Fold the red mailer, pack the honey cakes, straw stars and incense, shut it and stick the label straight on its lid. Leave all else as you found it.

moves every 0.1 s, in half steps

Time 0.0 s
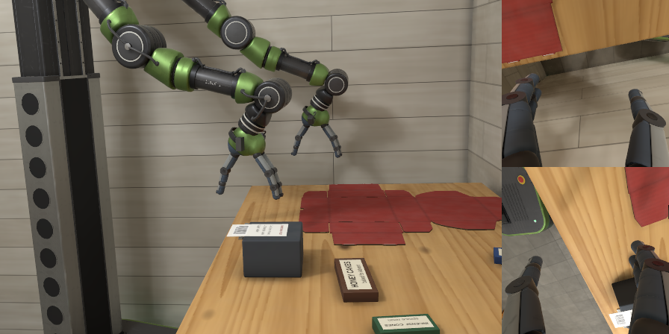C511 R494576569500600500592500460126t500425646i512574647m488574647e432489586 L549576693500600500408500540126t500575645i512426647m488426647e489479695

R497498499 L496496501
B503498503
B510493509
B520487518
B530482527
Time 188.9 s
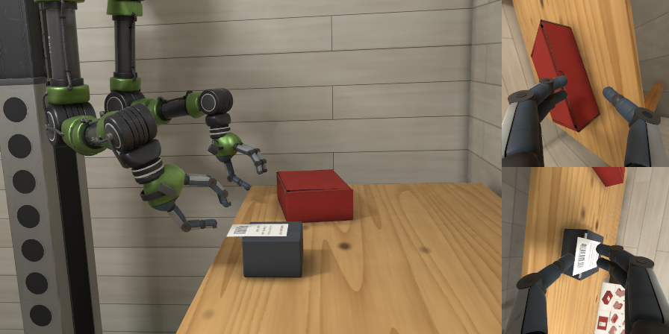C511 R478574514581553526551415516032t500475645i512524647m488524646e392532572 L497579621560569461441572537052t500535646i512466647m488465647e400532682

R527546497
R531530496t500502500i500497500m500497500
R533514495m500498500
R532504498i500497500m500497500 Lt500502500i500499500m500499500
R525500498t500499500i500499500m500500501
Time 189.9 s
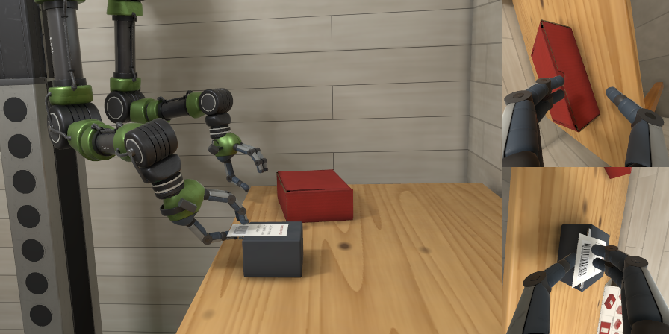C511 R487580512580553526551415516017t500482646i512517646m488517647e395532567 L497579621560569461441572537063t500541646i512461647m488461647e400532682

R494502499t500505500i500496500m500495500 Lt500505500i500495500m500495500
Ri500496500m500495500
R494502499t500505500i500496500m500495500 Lt500505500i500495500m500495500
Rt500505500i500496500m500495500 Li500496500m500496500
R493500500t500505500i500496500m500495500 Lt500505500i500495500m500494500
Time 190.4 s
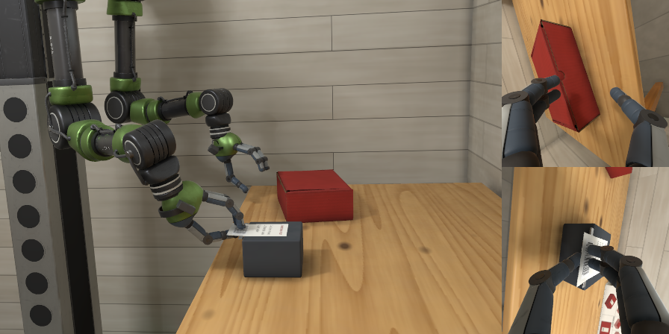C511 R486580512581553526551415516004t500490645i512511646m488510647e395532567 L497579621560570461441572537075t500547646i512454647m488455647e400532682

R494500502t500505500i500496500m500495500 Li500496500
Rt500505500i500496500m500495500 Lt500505500i500495500m500495500
R496500501t500501499i500499500m500498499
Rt500504497i500497498m500495497
Rt500506497i500496498m500494497 Lt500504500i500496500m500496500
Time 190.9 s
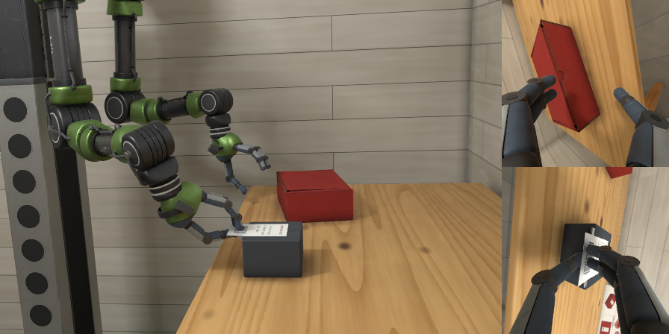C511 R486581512581553526551415516000t500492645i512509647m488509647e395532567 L497579621560569461441572537086t500552646i512449647m488449647e400532682

R494496502
R491490501 Lt500505500i500495500m500495500
R487482502i500495498 Lt500504499
R481474503 Lt500505499i500494499m500495499
R474462505
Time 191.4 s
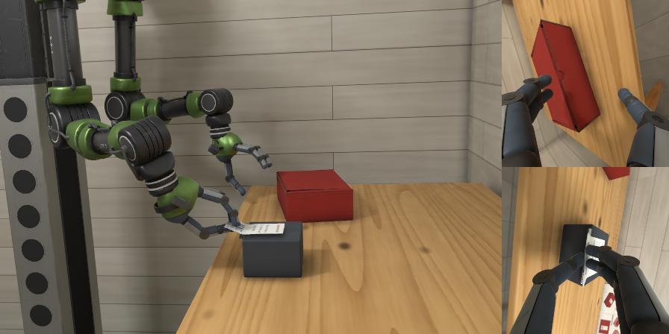C511 R483577512581553526551415516000t500494645i512509646m488507647e394532568 L497579621560569461441572537099t500559645i512442647m488443647e400532682

R474454505 Lt500504500i500496500m500496500
R478444503 Lm500497500
R482436502
R487430502
R491428504
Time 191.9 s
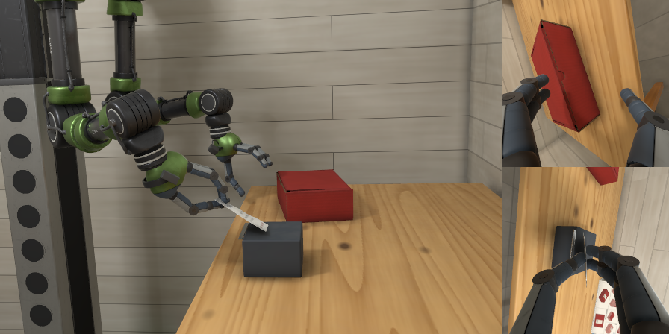C511 R479565512580553526551415516000t500494645i512508646m488507647e393532570 L497579621560570461441572537106t500562645i512439647m488439647e400532682

R494438502
R497452502
R498472501
hold
hold
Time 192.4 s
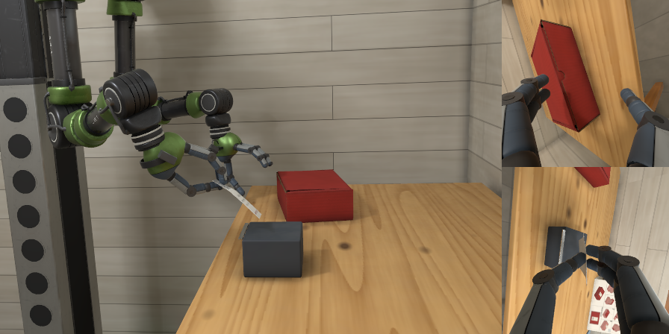C511 R479557513580553526551415516000t500494645i512508646m488507647e394532569 L497579621560569461441572537106t500562645i512439647m488439647e400532682

hold
R504496514502498499500 L508496512504506499500t500504500i500496500m500496500
R513492530503498498500 L521492525510514501500
R527488556506498498500 L544484545521528503500t500505500i500494500m500494500
R540484579507498500500 L564478561528540506500
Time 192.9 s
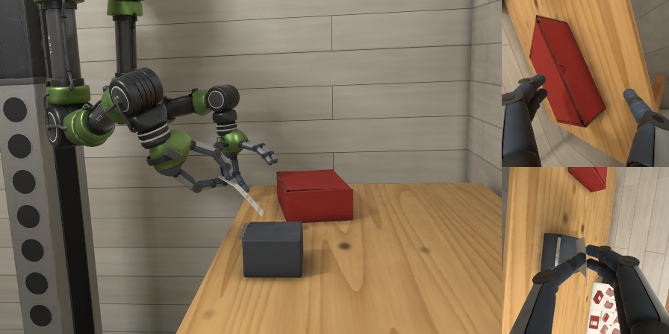C511 R482556519581552528550415515000t500494645i512508646m488507647e393532570 L502577626555573460446568549117t500567645i512434647m488434647e403532680

R548482598507498500500 L582474573533552507500t500504500i500495500m500495500
R552482609510498501500 L592472578535558506500t500504500m500496500
R555484612510496501500 L600470576535562506500t500505500i500496500m500496500
R554486615511496502500 L605466570534562509500i500497500m500497500
R554486615510496501500 L611462559535562513500t500503500i500497500m500497500
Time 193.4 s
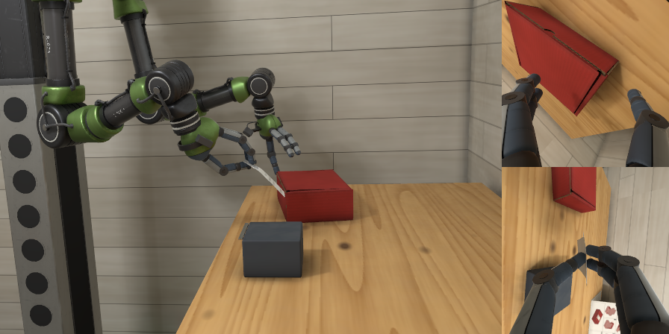C511 R493553540579552532551415511000t500494645i512508646m488507647e389532571 L520572640536584459470552580126t500574645i512428647m488428646e424531672

R554488615510496501500 L611460549533560517500
R556490614508496502500 L606460538530552524500
R556492614508496502500 L597460527525540527500
R554492615508496502500 L571464518519526526500
R554494615508496502500 L545474511513514520500
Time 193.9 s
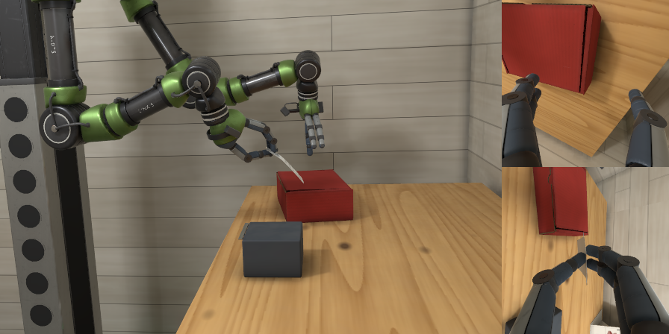C511 R507551568578551537553415506000t500494645i512508646m488507647e392532567 L543564649505595470496530595126t500575645i512426647m488426646e456521666

R554494615508496502500 L520484506
R554494615508494502500
R554494615
R554496615506496501500
R554496611506496501500
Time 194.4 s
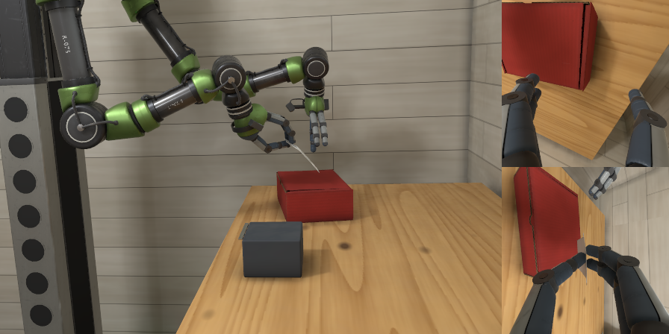C511 R520550593576550542554416504000t500494645i512508646m488507647e403532566 L545563649501596472496528596126t500575645i512426647m488426646e461518665

R550498601507496503500
R538496580506496501500
R527496556
R514496532
L497498499
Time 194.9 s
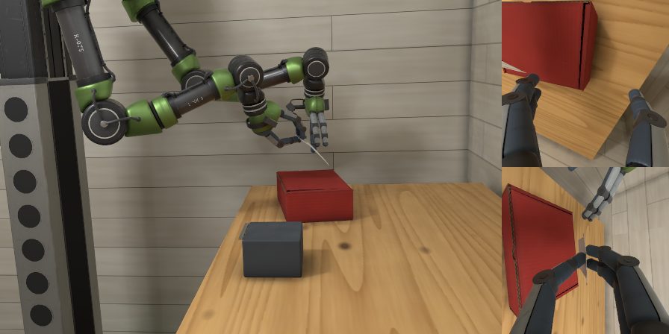C511 R527550607574550545554416503000t500494645i512508646m488507647e413531569 L545563649501596472496528596126t500575645i512426647m488426646e461518665

hold
hold
hold
hold
R503506501
R511514502
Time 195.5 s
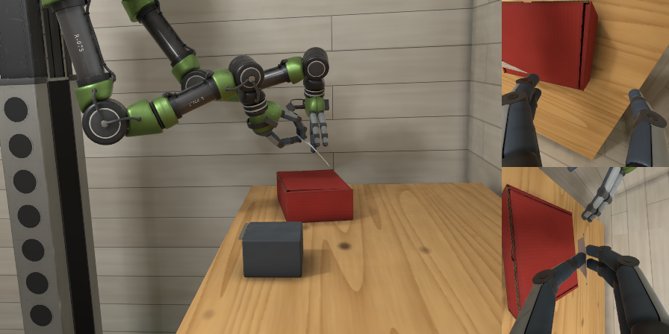C511 R528550607574550545554416503000t500494645i512508646m488507647e413531569 L545563649501596472496528596126t500575645i512426647m488426646e461518665

R521528503497500499500
R528538506
R523546506496500501500
R515546505
R501542502
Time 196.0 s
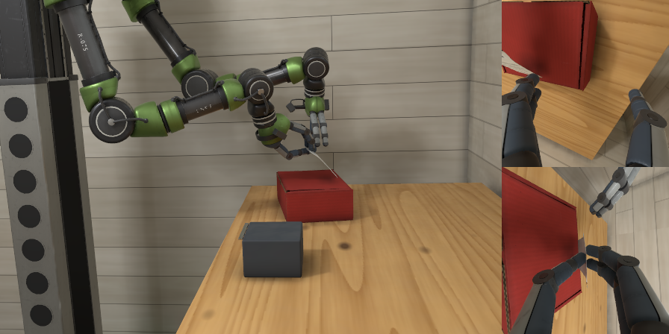C511 R533559608574551544555416504000t500494645i512508646m488507647e416530570 L545563649501596472496528596126t500575645i512426647m488426646e461518665

R490540499 L498500497
R482538498t500503499i500495498 L497508488
R480536499 L497516473
R478534500 L496528457
R478534500 L495536446
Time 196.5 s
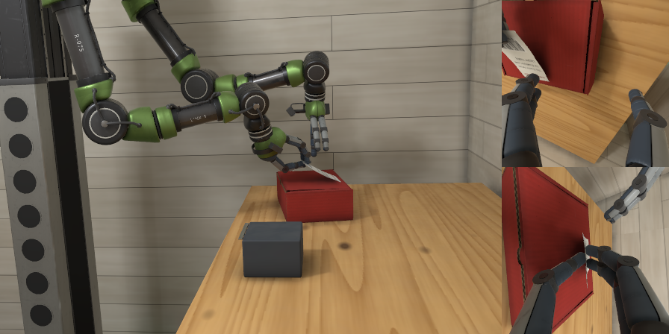C511 R529568608574551544555416504000t500493645i512508646m488507647e413531569 L545567644501596472496528596126t500575645i512426647m488426646e461517664

R482532498 L495538446
R484530498 L495532453
R487524499 L497522466
R490516499 L497512481
hold
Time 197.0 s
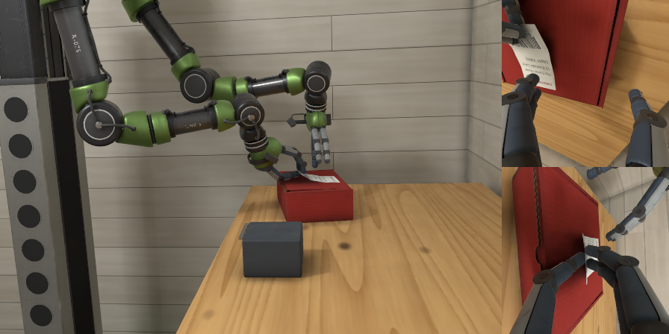C511 R527573608574551544554416504000t500493645i512508646m488507647e410531568 L544572636501596473496527596126t500575645i512426647m488426646e461516660

R496502501 L498500497
hold
hold
L498498501
hold
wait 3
